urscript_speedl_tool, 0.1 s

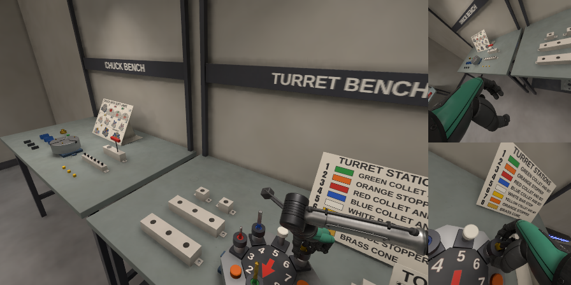R 255 509 414, -1 100 1, 87 1 49, 34, tips 17 21 124, 24 70 126, 6 69 125, -10 43 56, -22 42 51. L -466 250 284, -2 100 -2, 16 -2 -99, 43, tips 15 -17 125, 24 -76 125, 6 -76 125, -10 -41 66, -22 -39 59. Base. Head -8 22. Camera 632, 0 40 92, 100 -1 0

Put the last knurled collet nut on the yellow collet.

speedl(in_tool([-0.005, -0.004, -0.003, 0.02, 0.00, 1.99]), a=5) # right
rq_move(205) # right
set_thumb([0.000, 0.000, 0.000]) # right
set_index([0.000, 0.000, 0.000]) # right
set_middle([0.000, 0.000, 0.000]) # right
set_ring([0.000, 0.000, 0.000]) # right
set_little([0.000, 0.000, 0.000]) # right
speedl(in_tool([0.000, 0.000, 0.000, 0.00, 0.00, 0.00]), a=5) # left
rq_move(140) # left
set_thumb([0.000, 0.000, 0.000]) # left
set_index([0.000, 0.000, 0.000]) # left
set_middle([0.000, 0.000, 0.000]) # left
set_ring([0.000, 0.000, 0.000]) # left
set_little([0.000, 0.000, 0.000]) # left
set_base([0.000, 0.000, 0.00])
set_head([0.00, 0.00])
